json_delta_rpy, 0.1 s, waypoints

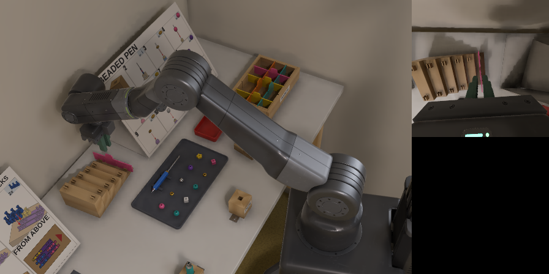R 720 -157 862, 0 0 -100, -22 -97 0, 11. Base. Camera 143 755 2069, 18 -62 -76, -98 -21 -6

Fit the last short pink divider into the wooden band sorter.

{"arm": {"position": {"x": 0.1, "y": 0.8, "z": -16.8}, "rotation": {"roll": 0.0, "pitch": 0.0, "yaw": -0.4}}, "base": {"forward": 0.4, "left": 0.4, "turn_left": 0.0}}
